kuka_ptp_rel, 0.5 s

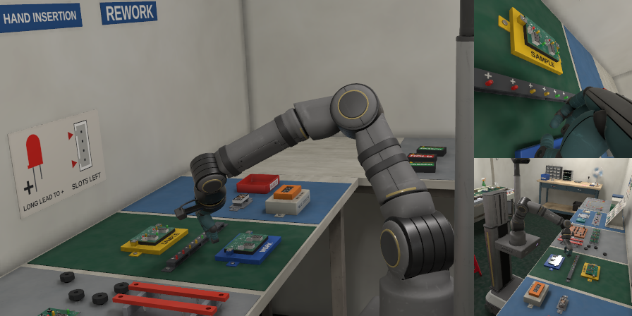R joints 44 33 58 101 -75 64 81, 532 -73 38, -12 -16 -98, 76 -66 1, 4, tips 15 27 91, 15 52 92, 5 36 61. Torso joints 453. Camera -210 995 527, 51 -83 -23, -86 -51 -7

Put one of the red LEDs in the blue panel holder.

PTP_REL {A1 3.20, A2 7.86, A3 6.12, A4 -2.19, A5 -3.77, A6 -15.28, A7 -25.81}
GRIP(4.8)
